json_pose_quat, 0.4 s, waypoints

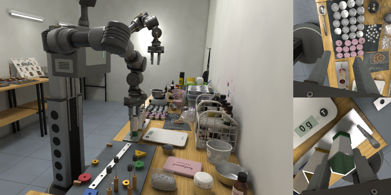R 439 -131 111, 0 0 -100, -38 -92 0, 37. L 399 351 370, 0 0 -100, 98 -18 0, 40. Base. Camera 803 -1037 461, -31 92 -24, 95 32 4
{"right": {"position": [0.439, -0.131, 0.111], "rotation": [0.001, 0.981, -0.195, 0.002], "gripper": 0.037}, "left": {"position": [0.399, 0.351, 0.370], "rotation": [0.000, 0.768, 0.641, 0.000], "gripper": 0.040}, "base": [0.000, 0.000, 0.000]}

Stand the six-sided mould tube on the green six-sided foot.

{"right": {"position": [0.439, -0.131, 0.096], "rotation": [0.000, 0.980, -0.199, -0.001], "gripper": 0.000}, "left": {"position": [0.399, 0.350, 0.370]}}
